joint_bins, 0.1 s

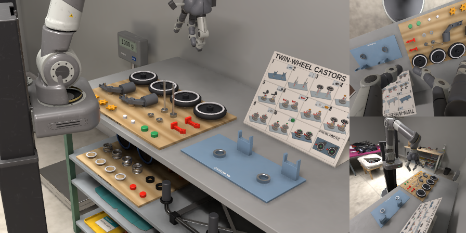R joints -2 10 9 101 -25 82 -102, 539 89 358, 0 0 -100, 0 100 0, 26, tips 0 -26 176, 30 125 157, 0 23 178, -30 125 157. Torso joints 776. Base. Camera -78 -1482 907, 29 85 -44, 95 -32 0

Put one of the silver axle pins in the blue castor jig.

127 127 128 127 127 130 131 44 128 128 128 128 128 128 128 128 128 128 128 128 128 128 128 128
